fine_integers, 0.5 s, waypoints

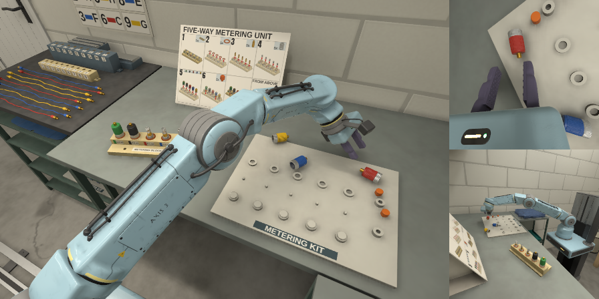R 685 -406 94, -11 -68 -73, -94 31 -14, 36. Base. Camera 118 -313 599, 63 33 -70, 42 -91 -5
68450,-40639,9402,14280,-20785,7198,3564,0,0,0

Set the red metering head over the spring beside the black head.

67827,-45775,2987,14430,-20279,7041,3564,1,9,0
